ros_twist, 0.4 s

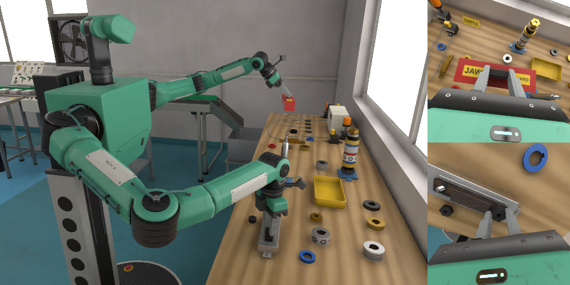R 651 -131 889, 1 0 -100, 54 -84 0, 27. L 675 546 1166, 68 8 -73, 11 -99 0, 35. Base. Camera 680 -935 1467, -23 91 -35, 97 24 -1

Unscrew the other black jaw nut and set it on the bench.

right_twist: {linear: {x: 0.001, y: 0.000, z: 0.003}, angular: {x: 0.00, y: 0.01, z: 1.67}}
right_gripper: {position: 0.000}
left_twist: {linear: {x: 0.000, y: 0.000, z: 0.000}, angular: {x: 0.00, y: 0.00, z: 0.00}}
left_gripper: {position: 0.025}
cmd_vel: {linear: {x: 0.000, y: 0.000}, angular: {z: 0.000}}
